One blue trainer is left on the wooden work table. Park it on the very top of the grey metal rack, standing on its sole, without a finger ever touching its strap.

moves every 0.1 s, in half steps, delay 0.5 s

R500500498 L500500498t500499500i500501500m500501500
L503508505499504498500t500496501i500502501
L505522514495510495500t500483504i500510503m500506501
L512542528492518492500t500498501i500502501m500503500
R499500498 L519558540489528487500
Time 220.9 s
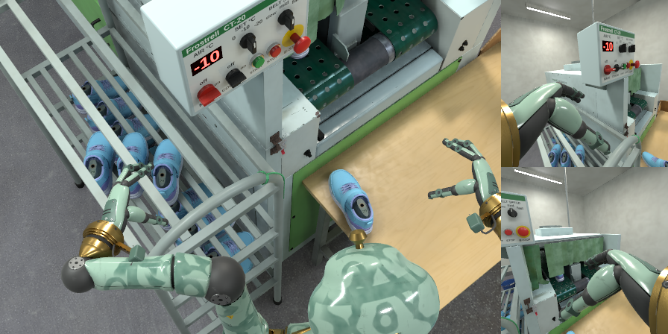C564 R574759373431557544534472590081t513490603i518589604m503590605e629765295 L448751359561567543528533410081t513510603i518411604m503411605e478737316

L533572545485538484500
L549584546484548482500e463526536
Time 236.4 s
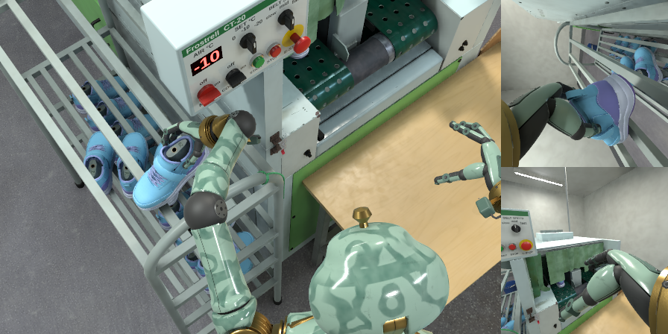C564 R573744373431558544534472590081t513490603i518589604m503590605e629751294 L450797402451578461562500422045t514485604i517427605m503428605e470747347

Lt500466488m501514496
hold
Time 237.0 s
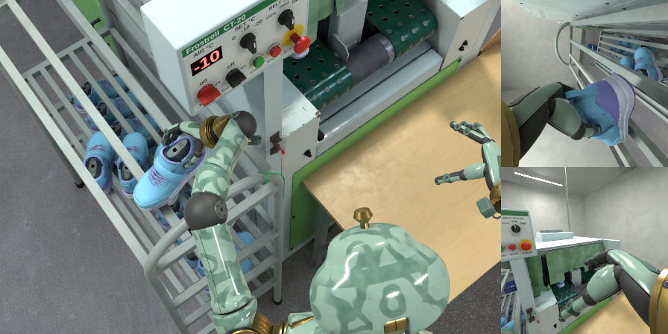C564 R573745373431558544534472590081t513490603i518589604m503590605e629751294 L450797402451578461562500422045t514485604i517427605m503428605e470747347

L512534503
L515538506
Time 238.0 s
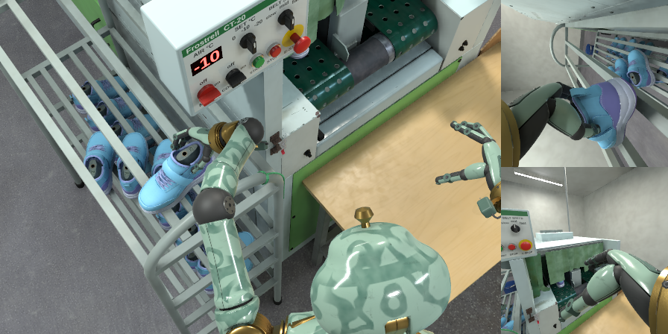C564 R574745373431558544534472590081t513490603i518589604m503590605e629751294 L454808405451578461562500422045t512485604i517427605m503428605e473753352

L497504493t502473493i500518498m500511498
Lt501491499i500506500m500504500
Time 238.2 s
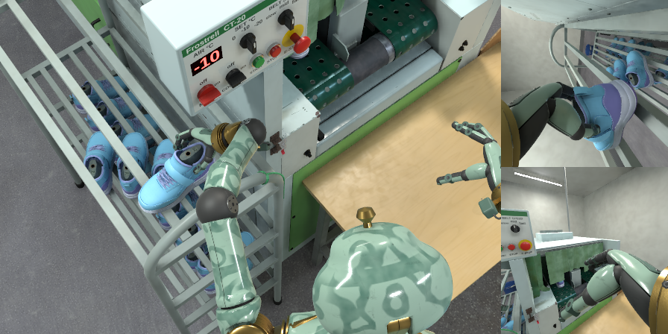C564 R574745373431557544534472590081t513490603i518589604m503590605e629751294 L454809405450578461562500421045t512485604i517428605m503428604e474754352

Lt500501500i500499500m500499500
Lt500502500i500498500m500498500
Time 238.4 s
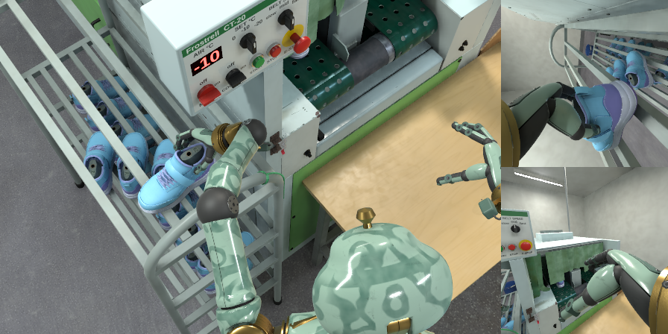C564 R574744373431557544534472590081t513490603i518589604m503590605e629751294 L454809405450578461562500421045t512486604i517428605m503428604e474754352

Lt500502500i500497500m500497500
L497502497t501503499i500496500m500496500
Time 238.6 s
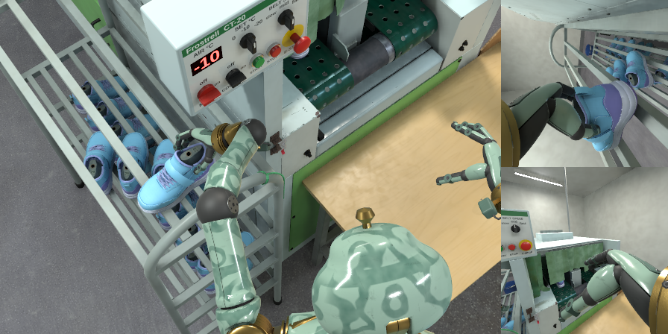C564 R574745373431557544534472590081t513490603i518589604m503590605e629751294 L454809405450578461562500422045t512486604i517428605m503428604e474754352

Lt501516499i500488500m500488501
Lt501518499i500488499m500487500
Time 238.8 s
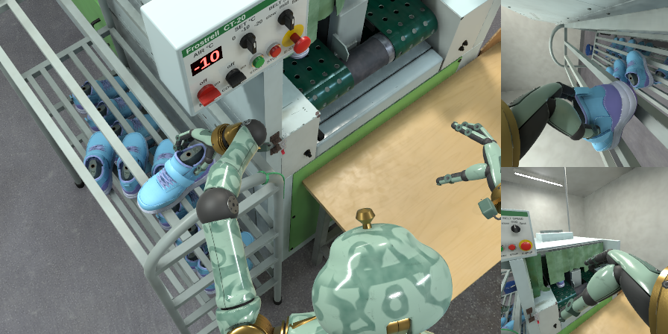C564 R574744373431557544534472590081t513490603i518589604m503590605e629751294 L454809404450578461562500422047t512487605i517427605m503428604e474754352

Lt501513500i500493500m500492501
Li500502500m501500500
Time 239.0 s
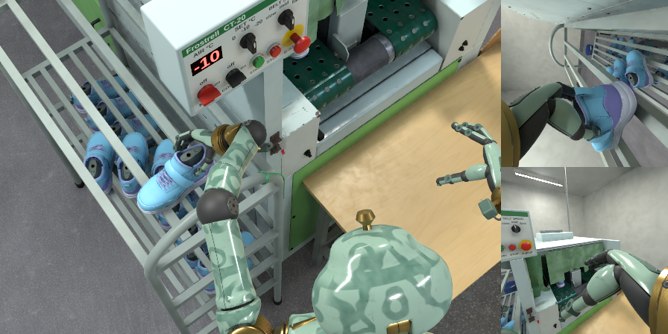C564 R574744373431557544534472590081t513490603i518589604m503590605e629751294 L454809404451578461562500422050t511489605i517426605m503426604e474754352

L499496494
L503482497t500499500m500503500
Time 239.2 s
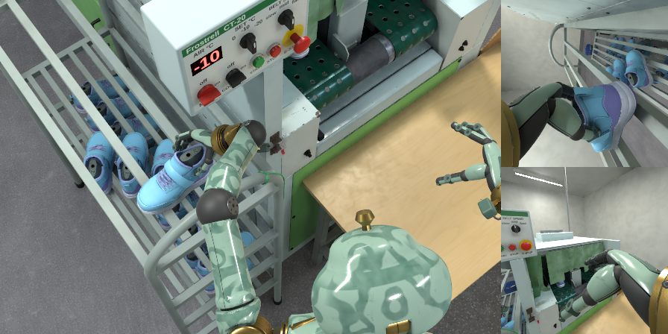C564 R574744373431558544534472590081t513490603i518589604m503590605e629751294 L454810404451578461562500422055t512491604i517423605m503424604e474754352

L506466499
L514452501500502500500
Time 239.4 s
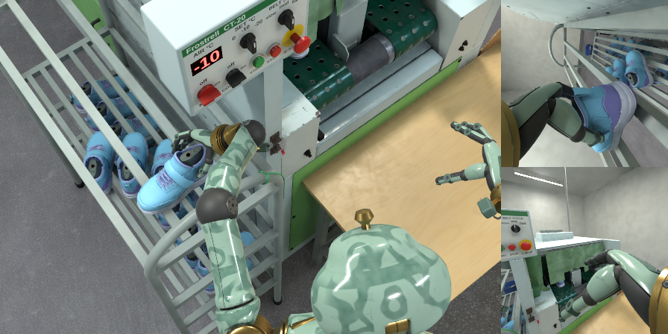C564 R574745373431558544534472590081t513490603i518589604m503590605e629751294 L454810404451578461562500422077t512503604i517413605m503414605e474754352

L522442501500506500500
L538440497498518501500
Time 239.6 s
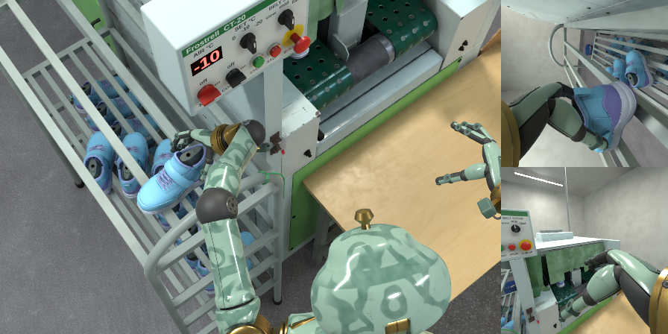C564 R574744373431558544534472590081t513490603i518589604m503590605e629751294 L454810404451578461562500422079t513506604i517415605m503414605e474754352

L552440490497528503500
L564442482497534503500
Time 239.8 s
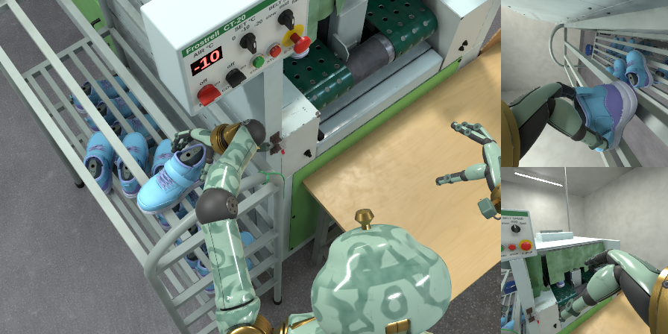C564 R574744373431558544534472590081t513490603i518589604m503590605e629751294 L454807405451578461562500422077t513505604i517416605m504416605e474753352

L570442475495534503500
L573446468496534501500
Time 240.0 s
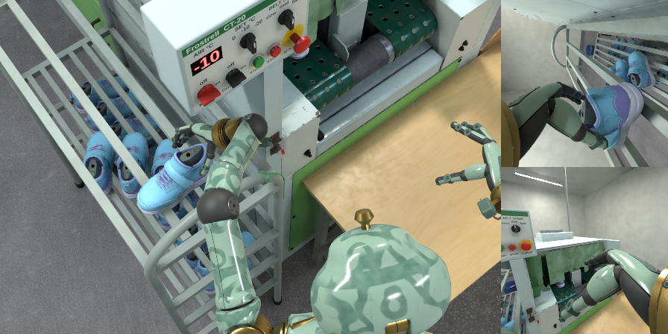C564 R574744373431558544534472590081t513490603i518589604m503590605e629751294 L456801405450578462561500421076t513505604i517416605m503416605e476750351

L577450463498532501500
L579454461498532501500
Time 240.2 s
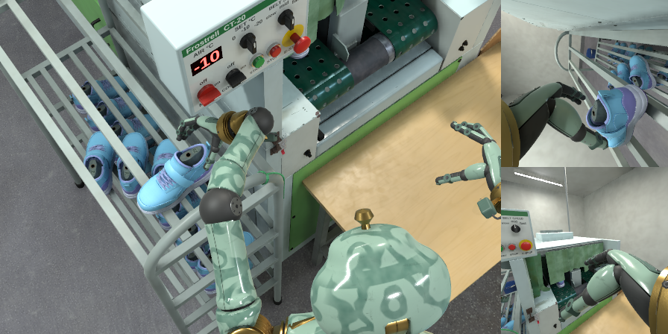C564 R574745373431558544534472590081t513490603i518589604m503590605e629751294 L461795405447577465554500416076t513505604i517416605m503416605e477746348

L581460464498534500500
L579464469500534500500
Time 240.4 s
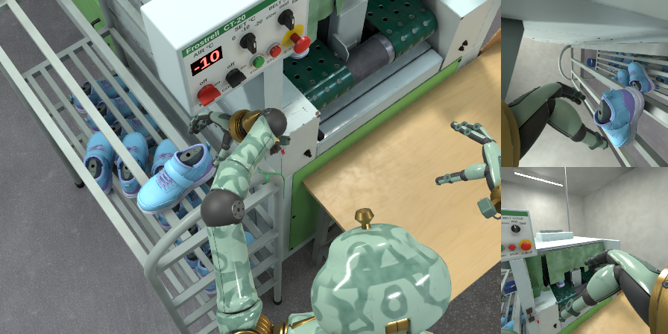C564 R574744373431558544534472590081t513490603i518589604m503590605e629751294 L468788404441576472543499410076t513505604i517416605m503416605e478741345

L573470476502532500500
L560478481502526499500
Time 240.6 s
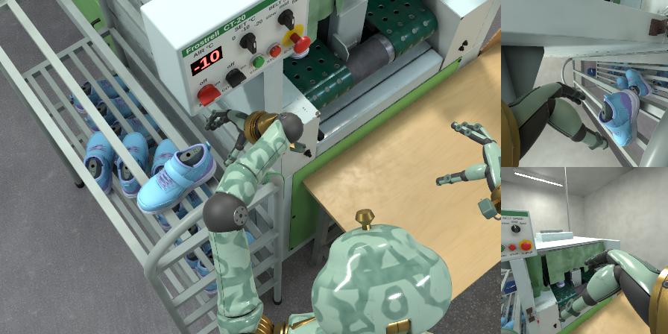C564 R574744373431557544534472590081t513490603i518589604m503590605e629751294 L476782401438575479531498405076t513505604i517416605m503416605e479736341

L543486485502520499500
L520492492
